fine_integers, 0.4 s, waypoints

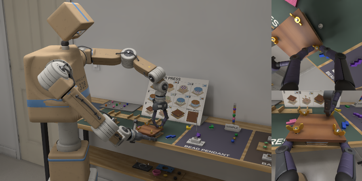R 407 133 11, 55 74 -38, 80 -60 -1, 118, tips 0 -68 146, 0 67 147. L 492 176 62, -1 1 -100, 92 40 -1, 14, tips 0 16 146, 0 -15 147. Base. Camera 337 -1414 692, 1 97 -26, 100 -1 -1
40678,13280,1080,-20177,-10089,-13528,11808,0,-6795,14620,0,6673,14715,49198,17642,6167,-17108,-26216,20,1396,0,1573,14598,0,-1483,14701,0,0,0

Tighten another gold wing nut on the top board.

40687,13267,1031,-20149,-10133,-13508,10319,0,-4614,14989,0,2987,15010,49202,17651,6038,-18246,-25517,104,714,0,1254,14492,0,-933,14530,11,-13,-4
